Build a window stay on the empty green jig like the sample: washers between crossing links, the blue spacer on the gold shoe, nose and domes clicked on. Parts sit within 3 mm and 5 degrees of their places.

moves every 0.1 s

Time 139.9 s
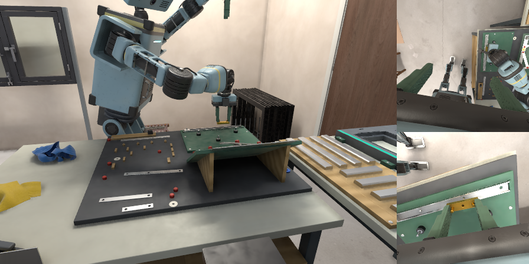C522 R534596516501600500599499514045e483539458 L538477564501600500494500400110e495458617

hold
hold
R500500500500500500500
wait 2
R500504499499500500500
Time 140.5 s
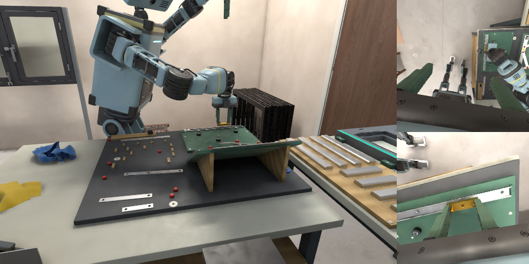C522 R534597517501600500599499517045e483539458 L538477563501600500494500400110e495458617

R500507498
R500507499
R501505499
R500504500500499500500
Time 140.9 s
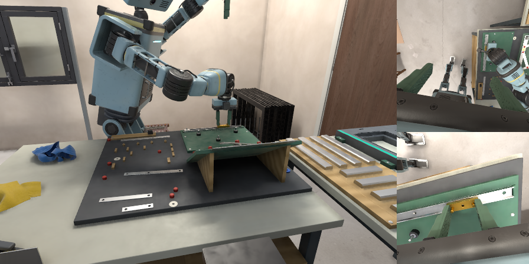C522 R534600516501600500599499517045e483540458 L538477563501600500494500400110e495458617

R500504500
R500503500500500500500
hold
hold
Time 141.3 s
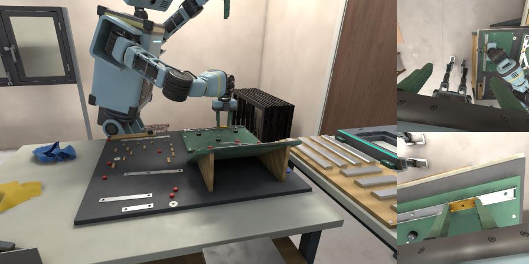C522 R534601516501600500598499518045e483541459 L538477563501600500494500400110e495458617

hold
R499500500
R499501500
R500502500
R500502500
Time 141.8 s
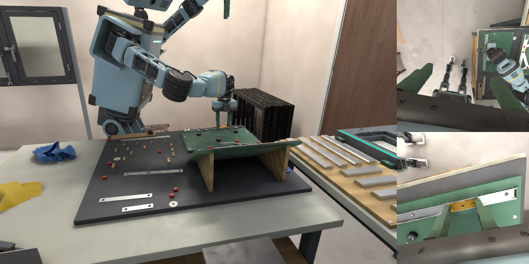C522 R534602516501600500598499518045e482541459 L538477563501600500494500400110e495458617

hold
R500501501
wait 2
R500501500501500500510
R500501500501500500508
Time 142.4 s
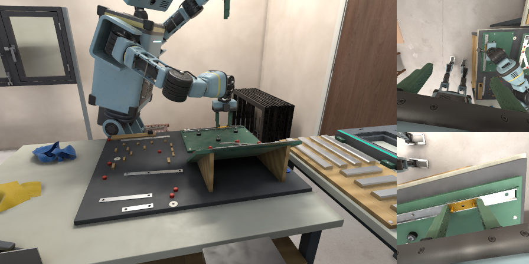C522 R534602516500600500598500518055e482541459 L538477563501600500494500400110e495458617

R500501500
hold
R500499500
R499494499500501499500
R496488495500503500500
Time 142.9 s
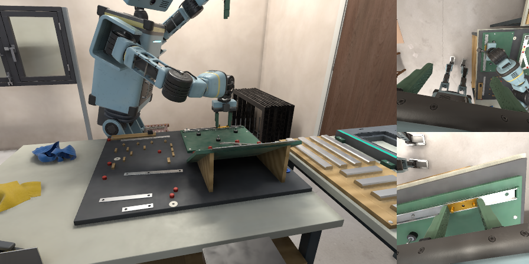C522 R534601516501600500598499517053e482541458 L538477563501600500494500400110e495458617

R485487479500511500500
R474489462499519500475
R468494453500523501500
R466497451500523501500
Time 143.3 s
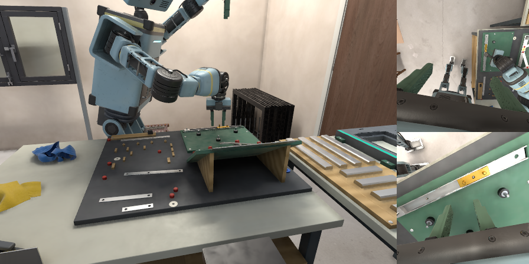C522 R524597502501600500600499493033e472538445 L538477563501600500494500400110e495458617

R466500452500523500500
R466500453500523500500e456483465
R466500451500523501500e454478468
R466500452500523501500
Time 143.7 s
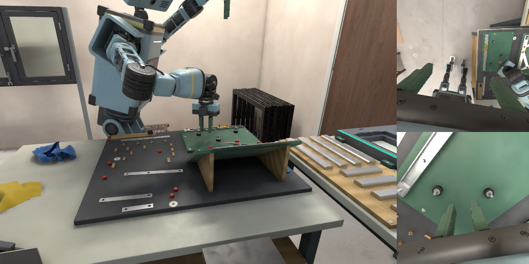C522 R511597484501600500593499464028e452531430 L538477563501600500494500400110e495458617

R466500452500523500500
R466501452500523500500
R467500452500523501500
R466500452500523501500
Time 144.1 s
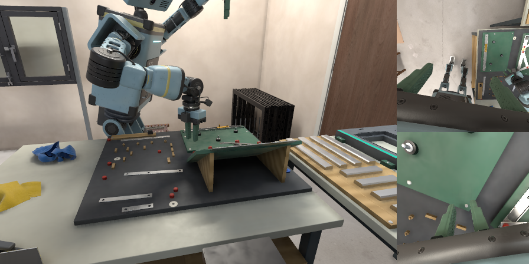C522 R494597461501600500572499431028e431519422 L538477563501600500494500400110e495458617

R467500453500523500500
R467500452500523500500
R466500451500523500500
R466500452500523500500
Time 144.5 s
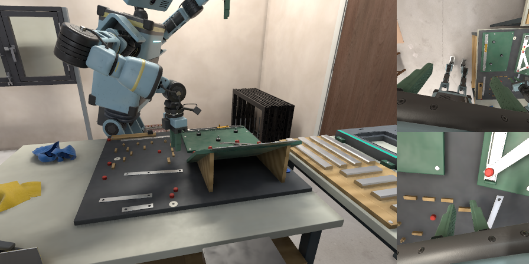C522 R479597440501600500544499410028e415504420 L538477563501600500494500400110e495458617

R466501452500523500500e472475505
R468502454500522500500
R477507466500517500500
R486512480500511501500
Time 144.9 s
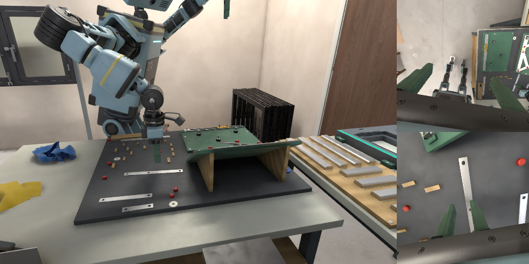C522 R466598422501600500514500401028e405495422 L538477563501600500494500400110e495458617

R494509491
R498503497499501500500
hold
R500500501500500500500
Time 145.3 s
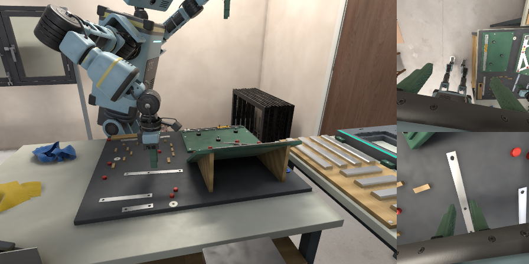C522 R464601419501600499510499401028e406495422 L538477563501600500494500400110e495458617

hold
hold
R501508500
R502515500
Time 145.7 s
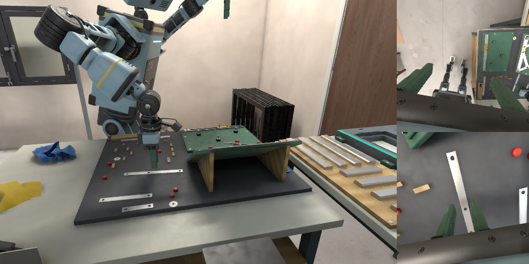C522 R465602419501600500510499400028e406496422 L538477563501600500494500400110e495458617

R501517500
R500514500
R499510500
R500506500
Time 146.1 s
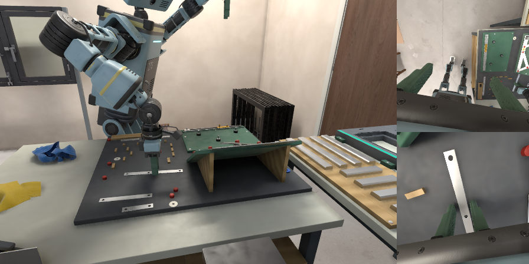C522 R465608419501600500510500401028e409499421 L538477563501600500494500400110e495458617

R500503500
hold
hold
R500500499500500500472
hold
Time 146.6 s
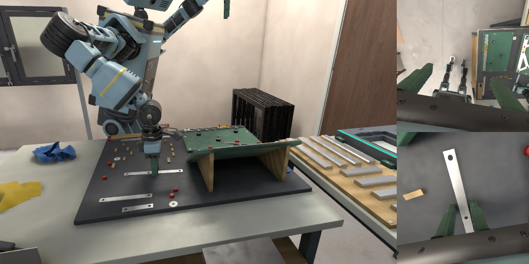C522 R465609420501600500510500401028e410500421 L538477563501600500494500400110e495458617

hold
hold
hold
hold
R500491505500501500500
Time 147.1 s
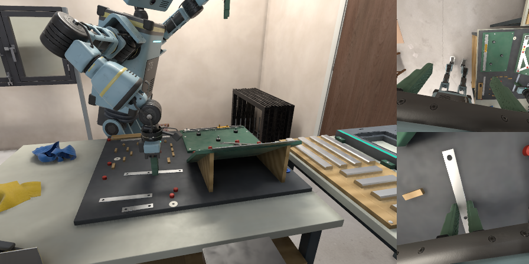C522 R465609419500600500510500400016e409500421 L538477563501600500494500400110e495458617

R500483511500503500500
R499481526500507500500
R498484541500510500500
R499488549500511500500
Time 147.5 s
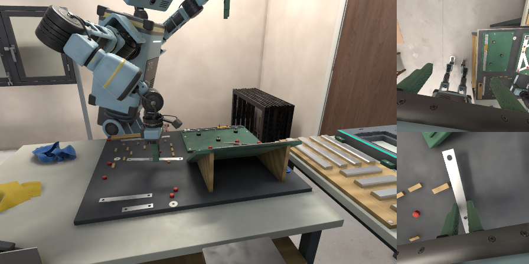C522 R465601433501600499499499400016e407496422 L538477563501600500494500400110e495458617

R501490550500512500500
R507492549501512500500
R514493547501512500500
R521493545500512500500
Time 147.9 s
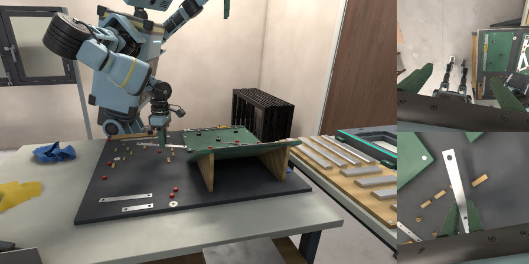C522 R469598453501600499481499402016e411500421 L538477563501600500494500400110e495458617

R526493542500511500500
R530494540501511500500
R533495537500512500500
R535495536500512500500
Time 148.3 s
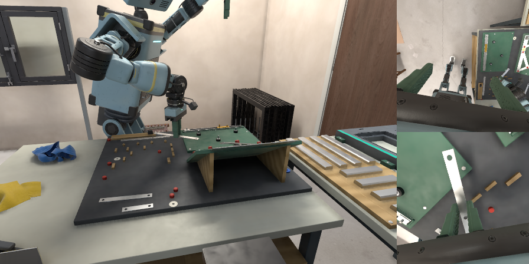C522 R482595470501600499464500407016e425515421 L538477563501600500494500400110e495458617

R537495535500511500500e546531511
R537495534500511500500
R538496534500512500500
R536499533500512500500
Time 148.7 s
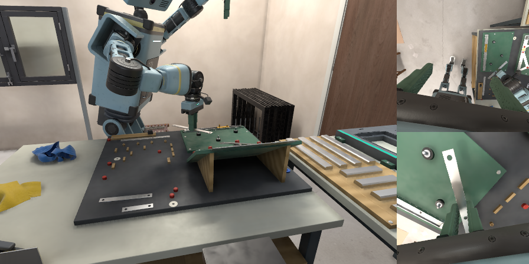C522 R498593485500600499448500414016e445528427 L538477563501600500494500400110e495458617

R535501532500511499500
R525507523500508499500
R513512512500505500500
R505510504
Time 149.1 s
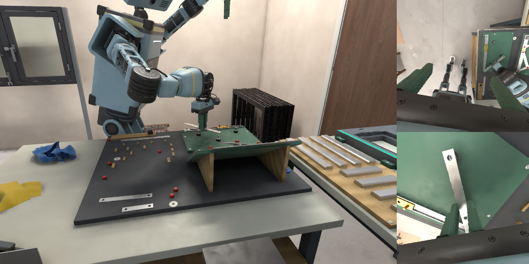C522 R508596493500600499439500421016e458536434 L538477563501600500494500400110e495458617

hold
hold
hold
R499503499501500500500
R499505498
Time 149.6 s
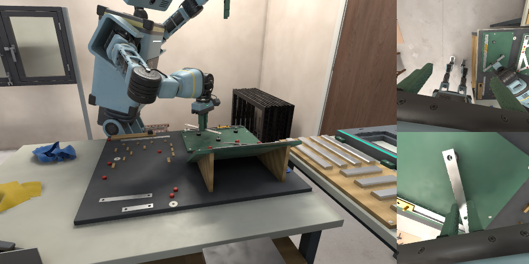C522 R508597493501600499439500420016e457536435 L538477563501600500494500400110e495458617

R499506498
R500505500
R500505500
R500505500
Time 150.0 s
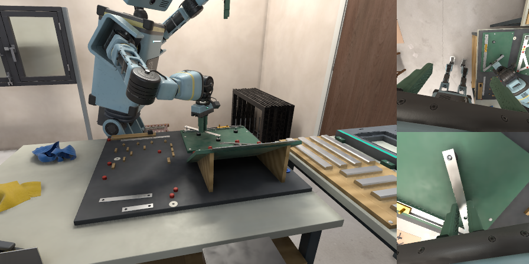C522 R508600493501600500439501420016e457537435 L538477563501600500494500400110e495458617

R500506500
R500506500
R500506500
R500505501
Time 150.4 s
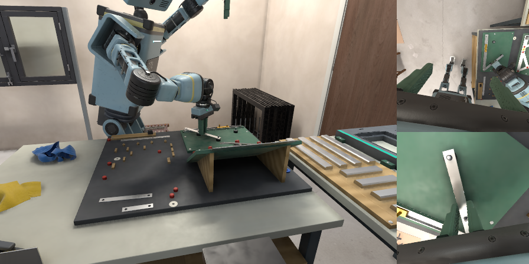C522 R508602492501600500439501420016e457538435 L538477563501600500494500400110e495458617

hold
hold
hold
R500500500500500500500
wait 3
R500500500500500500510
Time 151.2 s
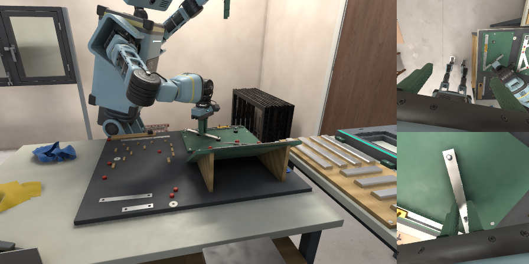C522 R508603493501600500439501421016e457538435 L538477563501600500494500400110e495458617

R500500500500500500508
hold
hold
R500496499
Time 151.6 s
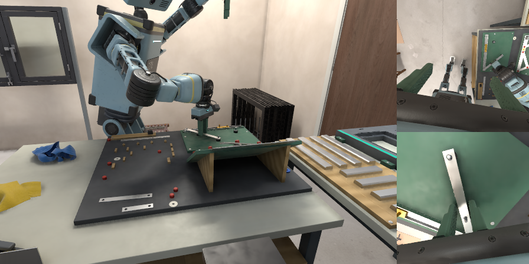C522 R508603493501600500439500421024e457538435 L538477563501600500494500400110e495458617

R498487498
R491482492
R476487479
R464494468500501500511
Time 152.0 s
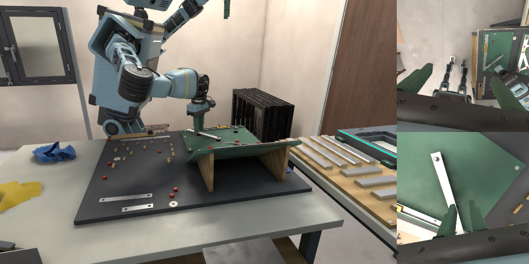C522 R503597488501600500439501420024e452534431 L538477564501600500494500400110e495458617

R459498464
R459500463
R459500464
R458500465
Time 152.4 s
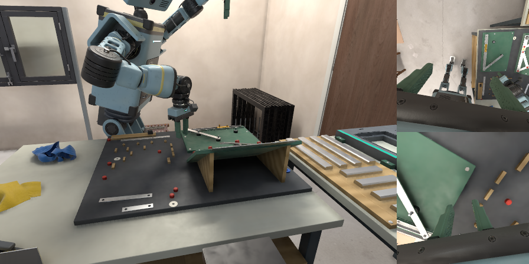C522 R483597471502600500439501421035e431520422 L538477563501600500494500400110e495458617

R458500466
R456500467500501501500
R455500469
R454500472e462457506
